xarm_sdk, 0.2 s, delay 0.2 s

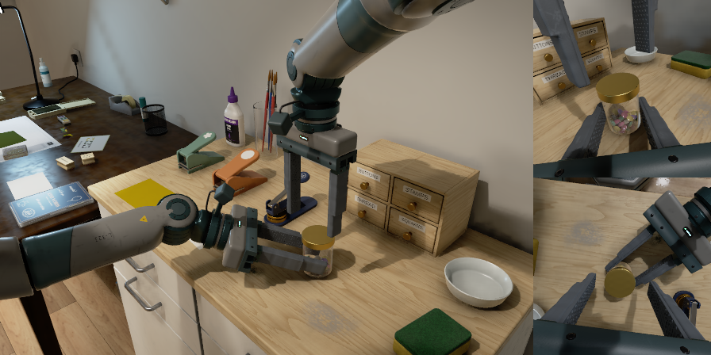R 653 87 959, 0 -1 -100, 3 100 -1, 84. L 663 85 870, 71 -62 -34, -66 -75 0, 51. Camera 190 -324 1371, 58 66 -48, 74 -67 -3
right.set_servo_cartesian([653.0, 86.6, 958.9, -179.7, -0.1, 178.2])
right.set_gripper_position(558)
left.set_servo_cartesian([662.8, 85.1, 870.4, -179.7, -70.2, -41.5])
left.set_gripper_position(341)

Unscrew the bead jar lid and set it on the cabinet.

right.set_servo_cartesian([663.8, 83.2, 930.8, -179.9, 0.2, 178.2])
right.set_gripper_position(503)
left.set_servo_cartesian([662.4, 83.7, 865.4, -179.5, -69.8, -41.7])
left.set_gripper_position(275)
